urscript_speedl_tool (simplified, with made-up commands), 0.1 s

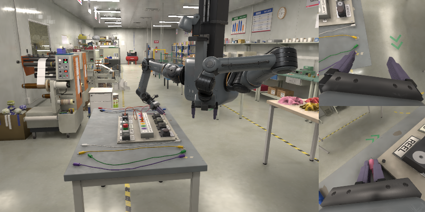R 31 569 2019, 71 61 -35, -44 0 -90, 14. L 227 340 1161, 9 87 49, 98 0 -18, 94. Base. Camera 1408, 0 24 97, 100 -1 0

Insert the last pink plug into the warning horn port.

right: speedl(in_tool([0.023, 0.005, -0.020, 0.00, 0.00, 0.00]), a=5)
right: rq_move(255)
left: speedl(in_tool([0.000, 0.000, 0.000, 0.00, 0.00, 0.00]), a=5)
left: rq_move(0)
set_base([0.000, 0.000, 0.00])
